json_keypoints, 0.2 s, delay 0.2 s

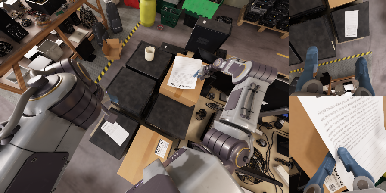R 341 -580 475, 31 17 -93, 82 44 36, 1. L 366 39 768, 0 0 -100, 0 100 0, 72. Base. Camera 207 -30 1105, 30 -20 -93, -54 -84 0
{"right": {"points": [303.1, -600.4, 587.5, 332.2, -584.2, 471.7, 349.5, -575.0, 479.2]}, "left": {"points": [365.9, 39.0, 888.3, 365.9, 85.0, 768.3, 365.9, -7.0, 768.4]}, "base": [0.0, 0.0, 0.000]}

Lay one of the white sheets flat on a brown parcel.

{"right": {"points": [269.6, -617.5, 543.0, 311.1, -595.1, 432.2, 326.8, -586.9, 441.6]}, "left": {"points": [365.9, 38.9, 888.3, 365.9, 84.9, 768.3, 365.9, -7.1, 768.3]}, "base": [0.1, 0.0, 0.000]}
